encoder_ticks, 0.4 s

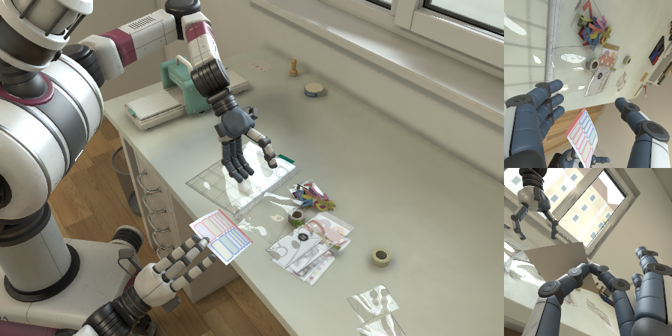R joints 55 61 102 128 -104 47 6, 538 -105 139, 67 62 41, 25 -71 65, 0, tips 0 -6 145, 23 78 145, 0 6 149, -23 78 145. L joints 123 63 82 132 66 51 54, 604 153 126, 51 -42 -75, 73 -26 63, 79, tips 0 52 145, 23 -46 147, 0 -45 147, -23 -45 147. Torso joints 73. Camera 760 -662 835, -15 74 -65, 98 17 -3
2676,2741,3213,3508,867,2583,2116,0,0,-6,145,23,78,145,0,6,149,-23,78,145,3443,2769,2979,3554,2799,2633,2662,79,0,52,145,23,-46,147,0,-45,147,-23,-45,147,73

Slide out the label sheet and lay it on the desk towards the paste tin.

2686,2602,3247,3409,896,2613,2074,0,0,19,130,23,78,145,0,-35,119,-23,78,145,3371,2755,3008,3613,2566,2608,2907,57,0,39,145,23,-35,147,0,-34,147,-23,-34,147,73
